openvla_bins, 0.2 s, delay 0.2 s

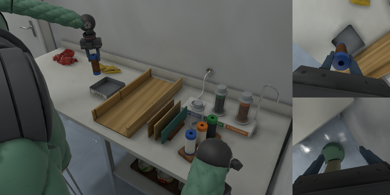R 180 315 704, 6 82 57, 57 44 -69, 110. L -298 -220 1344, 6 82 57, 100 -4 -4, 43. Base. Camera 804, -6 -82 -58

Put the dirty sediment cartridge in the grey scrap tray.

128 128 128 128 128 128 255 129 139 136 128 128 128 77 128 128 128
